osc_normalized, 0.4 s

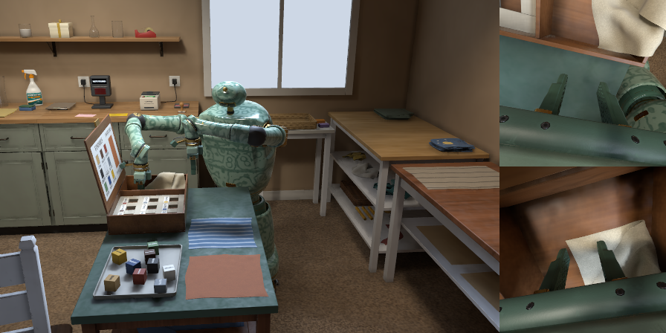R 618 -230 24, 4 -4 -100, -87 -50 -1, 41. L 494 -22 136, 0 1 -100, -87 -50 0, 44. Base. Camera 2140 1004 834, -86 -39 -33, -42 91 1

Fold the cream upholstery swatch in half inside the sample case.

[0.000, 0.002, -0.022, 0.000, 0.000, 0.000, 0.26, 0.000, 0.000, 0.000, 0.000, 0.000, 0.000, 0.20, 0.000, 0.000, 0.000]
